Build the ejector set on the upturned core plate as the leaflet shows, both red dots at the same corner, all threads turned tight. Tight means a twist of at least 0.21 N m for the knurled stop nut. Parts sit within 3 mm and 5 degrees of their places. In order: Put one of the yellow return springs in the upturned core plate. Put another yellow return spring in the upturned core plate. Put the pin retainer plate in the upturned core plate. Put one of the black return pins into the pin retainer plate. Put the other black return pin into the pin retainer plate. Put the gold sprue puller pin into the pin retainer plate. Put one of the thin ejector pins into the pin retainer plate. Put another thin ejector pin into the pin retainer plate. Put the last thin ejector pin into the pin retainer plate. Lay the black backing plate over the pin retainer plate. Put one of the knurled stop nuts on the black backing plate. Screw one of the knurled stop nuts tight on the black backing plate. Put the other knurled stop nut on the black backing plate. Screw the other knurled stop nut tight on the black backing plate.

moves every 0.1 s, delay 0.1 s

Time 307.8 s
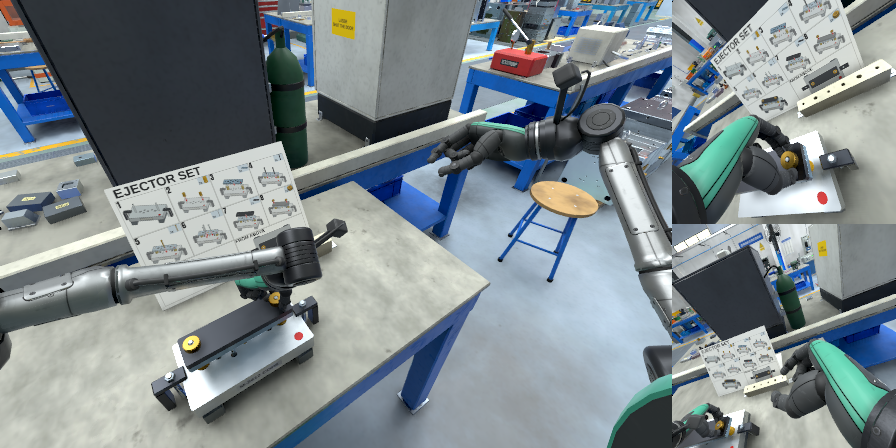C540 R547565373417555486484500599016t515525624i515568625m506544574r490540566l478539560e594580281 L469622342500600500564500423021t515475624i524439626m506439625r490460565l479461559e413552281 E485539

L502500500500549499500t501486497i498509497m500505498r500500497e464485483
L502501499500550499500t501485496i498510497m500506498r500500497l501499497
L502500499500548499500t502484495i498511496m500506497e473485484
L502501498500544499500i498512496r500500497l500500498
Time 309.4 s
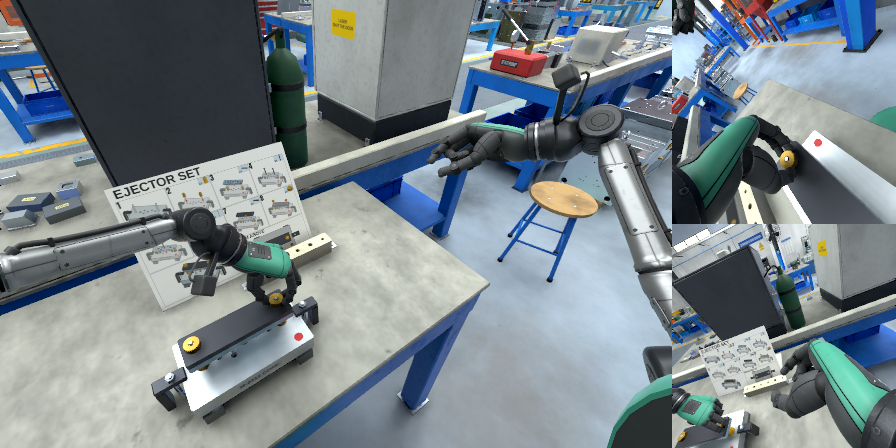C540 R547565373417555486484500599016t515525624i515568625m506544574r490540566l478539560e594580281 L470622341501600501401501489020t513474624i524439626m506439625r490458556l478458551e402549275 E485539

L501499497499546500500
L500499497500548500500t505484496i498512497e547504523
L500499497500535499500
L500498498499515500500
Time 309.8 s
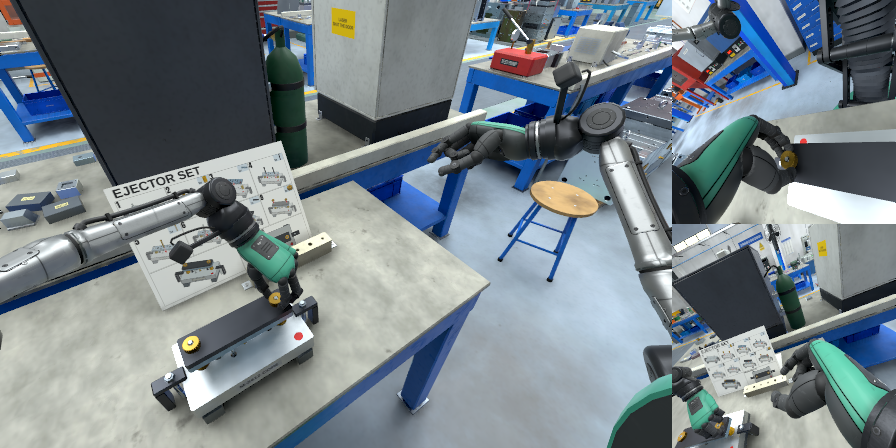C540 R547565373417555486484500599016t515525624i515568625m506544574r490540566l478539560e594580280 L470622341502600500413501550020t515474624i524439626m506440624r490458556l478458551e418552283 E485539

hold
hold
L499499498500498500500t502484496i498510496m500505498
L500499498500495500500t501493498i499505498m500502499
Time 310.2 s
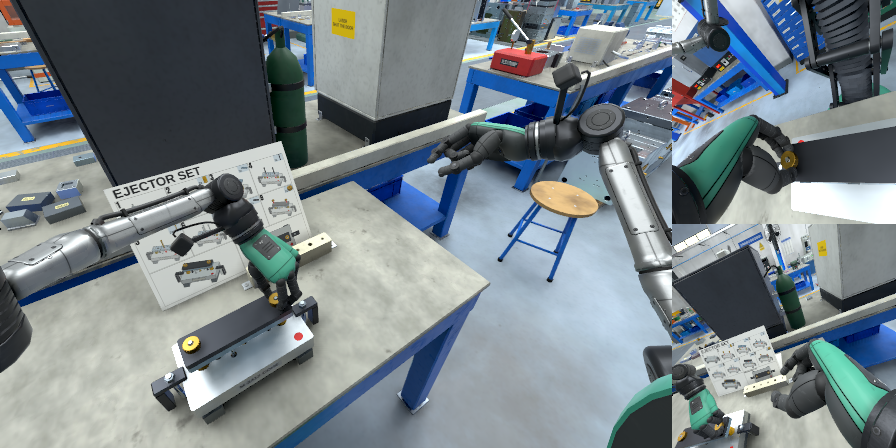C540 R547565373417555486484500599016t515525624i515568625m506544574r490540566l478539560e594580280 L471622341501600500414501552020t515475624i524439626m506440624r490458556l478458551e419552284 E485539

L500499498500489501500t501500500i500499500m500500499
L499499498500482501500t501501500m500499500
L499499499500469500500t501501500i500498500m500498500e467496485
L500500500500457500500t501501500i500497500m500498500
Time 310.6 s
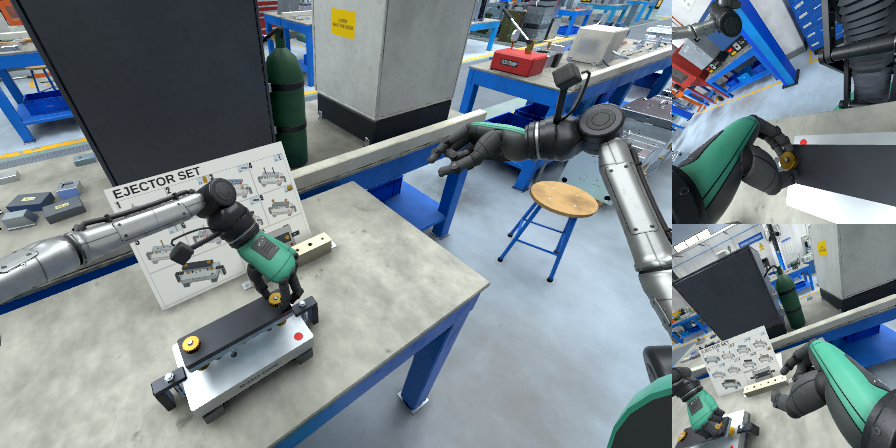C540 R547565373417555486484500599016t515525624i515568625m506544574r490540566l478539560e594580281 L471622341500600500404500526024t514477624i524438626m506438625r490458556l478458551e410552280 E485539

L499500500499453500500t501503500i500495500m500496500
L500500500499455500500t500506500i500487500m500491501r500500503l500502504e470484483
L500500501500459500500t500503500i500487500m500491501r500501503l500501503
L500500501500464500500t500499500i499490499m500494500r500502507l501502506
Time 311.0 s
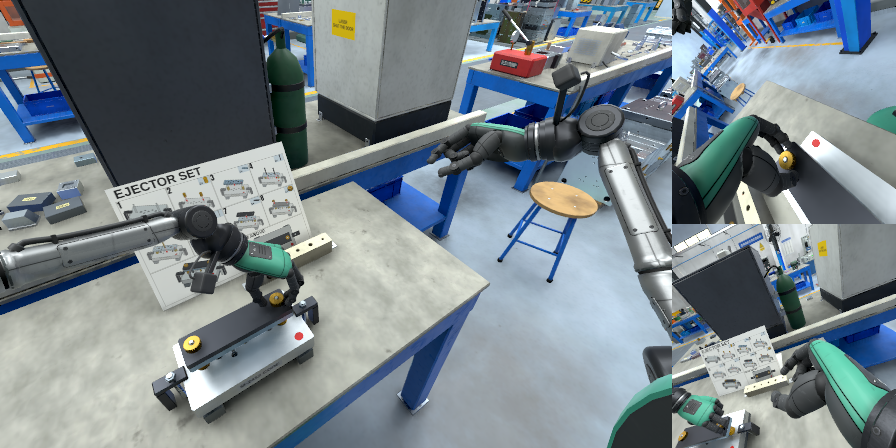C540 R547565373417555486484500599016t515525624i515568625m506544574r490540566l478539560e595580281 L470622341500600499407499462038t515482624i524427626m506429625r490458558l478460553e398545274 E485539

L500500500500468499500i499498499m500498500r500501504l500500503
L500500499500470499500i500502500l500500503e497482499
L500500499500470500500t500498500i500503500r500500502l500500502e495499496
L500500500500468501500t501499500i500503500r500501503
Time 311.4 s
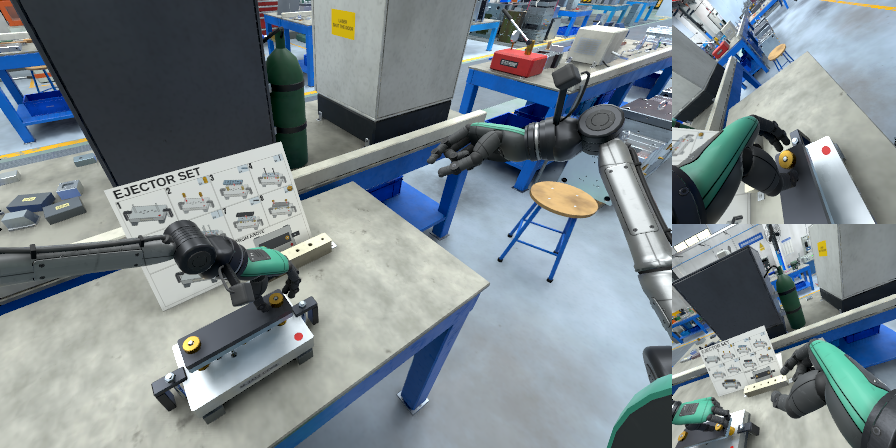C540 R547565373417555486484500599016t515525624i515568625m506544574r490540566l478539560e594580281 L470622341501600499434500425037t515479624i524426625m506427625r490459563l478460558e396539273 E485539

L499501501500464501500
L498500502501459500500r500500502l501500501
L497500502501453501500m500505499
L496500501500448501500t500498499m499505498
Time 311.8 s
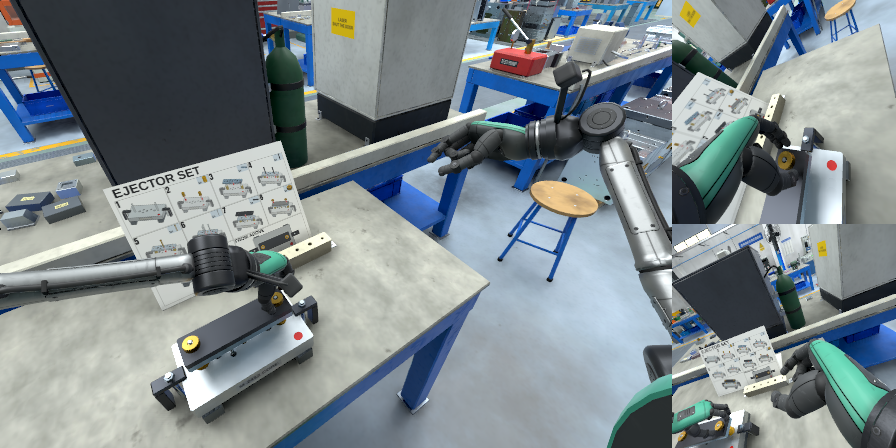C540 R547565373417555486484500599016t515525624i515568625m506544574r490540566l478539560e594580281 L470621342501600500486500401040t515479624i524428625m508420627r490460566l479460559e397546273 E485539

L496500499499445501500t500493499i500502500m498509498r500500499l500500499e530518517
L498500498500444501500t501489498i499504499m499508498r500500497l500500497e538516520
L499500499499444501500t500503501i500499500m500503500r500500501l500501501e543513521
L500499500499446501500r500500502l500500501e544511519
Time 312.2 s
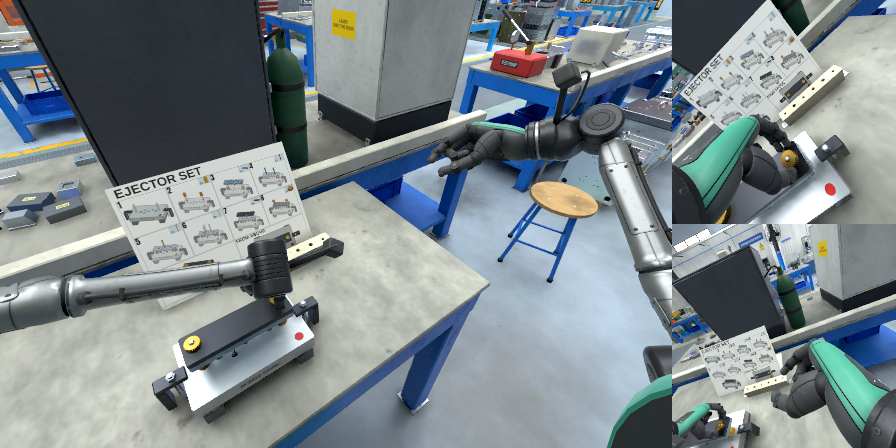C540 R547565373417555486484500599016t515525624i515568625m506544574r490540566l478539560e595580281 L469622342502600500563499423030t514475624i523430625m506429625r490460564l479461558e412553281 E485539

L501499500499463502500t502505501m500498501l500500502
L501500499499485502500
Lt500501500
L499500498499499500500t500499500
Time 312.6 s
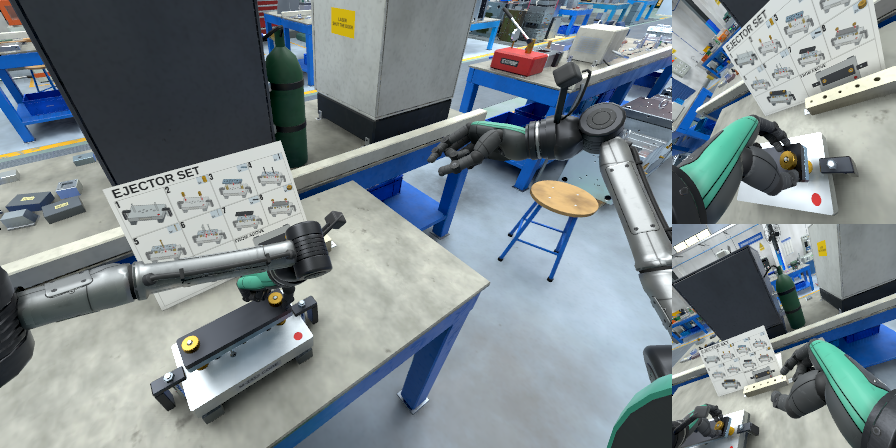C540 R547565373417555486484500599016t515525624i515568625m506544574r490540566l478539560e594580281 L470622341501600500585500447037t515479625i524428625m506428626r490460566l479461560e420555283 E485539

hold
Lt500497500i500501501m500502500
L500500500500502500500t499494500i500504501m500505500
L500500500500503500500i500505500m500506500
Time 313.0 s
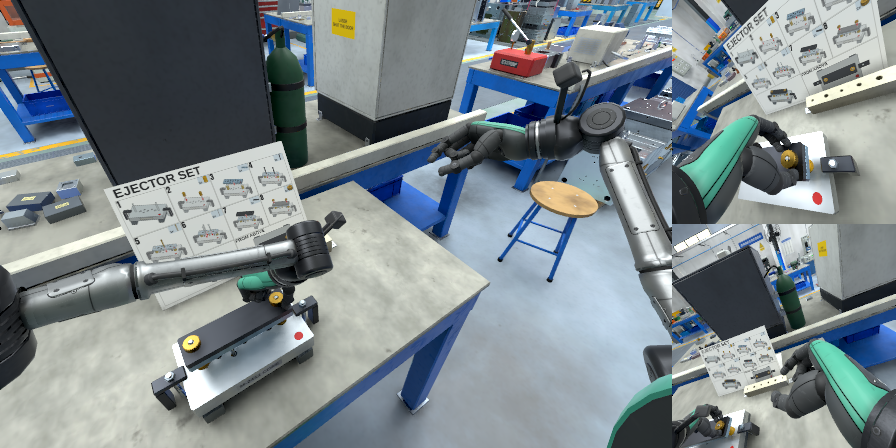C540 R547565373417555486484500599016t515525624i515568625m506544574r490540566l478539560e594580281 L469622341501600500585499447032t515476625i524429626m506430626r490460566l479461560e420555283 E485539

Lt500494500i500507500m500506500
L499500500500501500500t500500499i500507500m500506500
Li500506500m500506500
Li500507499m500506499
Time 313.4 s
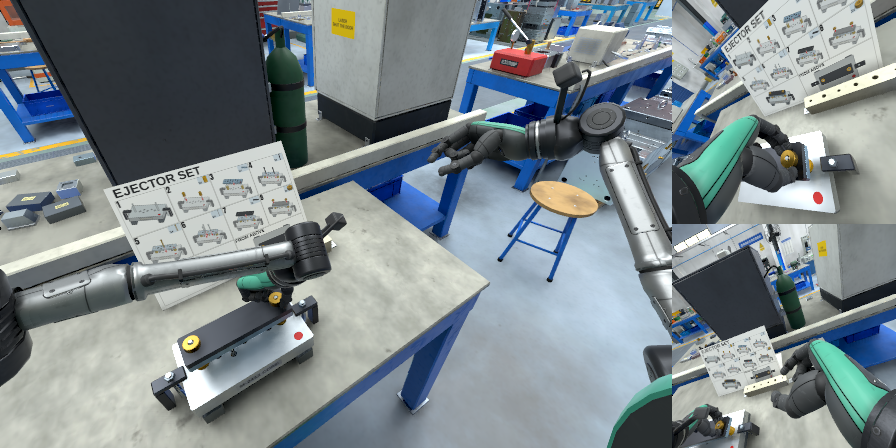C540 R547565373417555486484500599016t515525624i515568625m506544574r490540566l478539560e594580281 L469622341501600500584499445024t515476624i524436626m506437626r490460566l479461560e419555283 E485539

L500500500500501500500i500502499m500506499
L501500500500503500500t500494499i499503499m500502499r500500499
L501500500500512500500t501487497i499506498m500503498r500500497l500500498
L501499500500525500500t501485497i499507498m500504498l501500497
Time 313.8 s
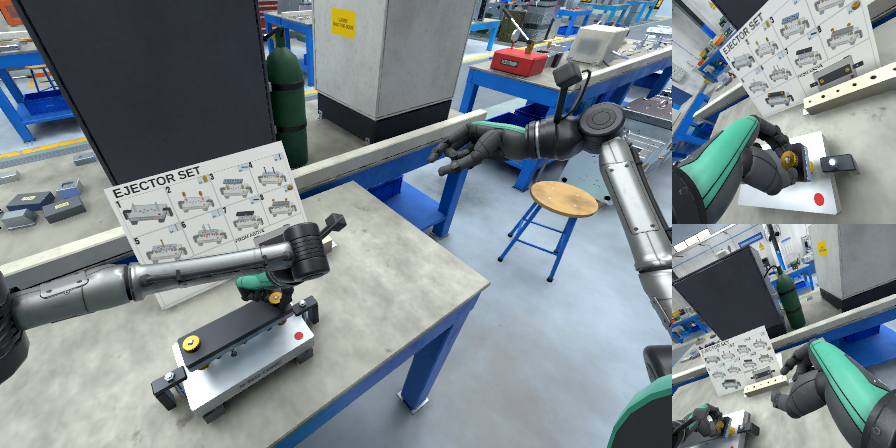C540 R547565373417555486484500599016t515525624i515568625m506544574r490540566l478539560e594580281 L469622341501600500579499439021t515475624i524438626m506439625r490460565l479461559e418554283 E485539

L501500500500537499500t501488498m500505498r500500497e471487490
L501500500500545499500r500500497l501499497
L501500500500549499500t501488497i499508498r500500497e465484483
L501500499500549499500t501487497m500506498r500500497l500500498
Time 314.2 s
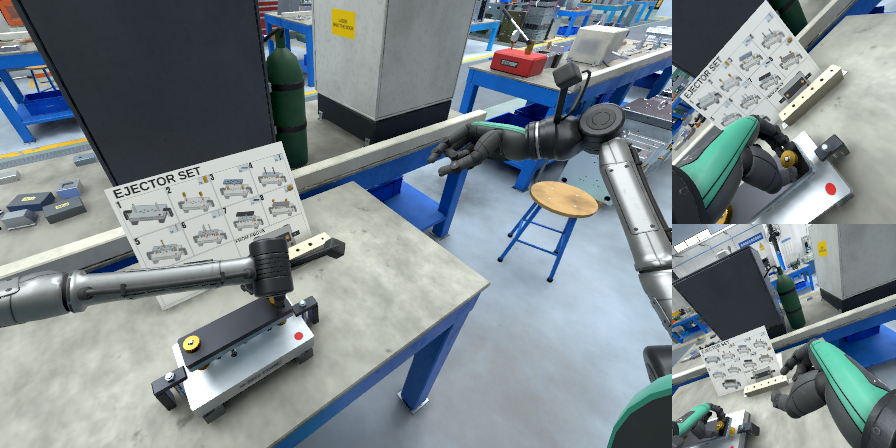C540 R547565373417555486484500599016t515525624i515568625m506544574r490540566l478539560e595580281 L470622342500600499527499404020t516474624i524438626m506439625r490460561l479460555e404549277 E485539

L502500499500546499500t500485496i498509497m500507497r500500497l500500498e474486484
L502500499500543499500t500484496i498510497m500508497l500500498
L502501498500538499500m500508496r500499497l500499498
L502501498500534499500l500499498e494484497
